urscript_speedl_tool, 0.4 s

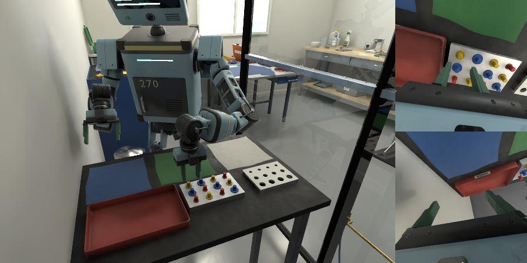R -387 437 808, 11 75 -66, 98 1 17, 110. L -34 538 698, 0 100 1, 93 -1 36, 44. Base. Camera 629, -1 45 89, 100 2 0

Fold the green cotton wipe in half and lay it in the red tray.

speedl(in_tool([0.000, 0.000, 0.000, 0.00, 0.00, 0.00]), a=5) # right
rq_move(0) # right
speedl(in_tool([0.000, 0.000, 0.000, 0.00, 0.00, 0.00]), a=5) # left
rq_move(152) # left
set_base([-0.093, -0.005, 0.205])
